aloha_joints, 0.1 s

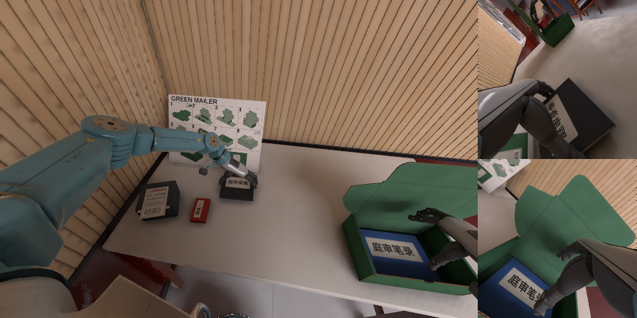R joints 101 82 -122 121 23 -28 67, 482 -341 911, 25 6 -97, 94 22 25, 96, tips 15 -10 124, 21 102 125, 4 104 125. L joints 84 36 -110 66 -46 39 107, 550 194 797, 0 0 -100, -26 97 -1, 96, tips 17 24 117, 21 -116 118, 4 -116 123. Torso joints 303. Base. Head 22 44. Camera 147 30 1362, 67 27 -69, 37 -93 0
[1.465, 0.635, -1.928, 1.145, -0.809, 0.680, 1.872, 1.00, 0.017, 0.024, 0.117, 0.021, -0.116, 0.118, 0.004, -0.116, 0.123, 1.771, 1.439, -2.123, 2.113, 0.405, -0.493, 1.174, 1.00, 0.015, -0.010, 0.124, 0.021, 0.102, 0.125, 0.004, 0.104, 0.125, 0.303, 0.000, 0.000, 0.000, 0.377, 0.766]

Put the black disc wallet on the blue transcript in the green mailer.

[1.528, 0.664, -1.960, 1.222, -0.833, 0.675, 1.939, 1.00, 0.014, 0.014, 0.120, 0.021, -0.104, 0.122, 0.004, -0.099, 0.126, 1.770, 1.438, -2.123, 2.112, 0.404, -0.493, 1.175, 1.00, 0.015, -0.010, 0.125, 0.021, 0.104, 0.125, 0.004, 0.104, 0.126, 0.303, 0.000, 0.000, 0.000, 0.375, 0.766]
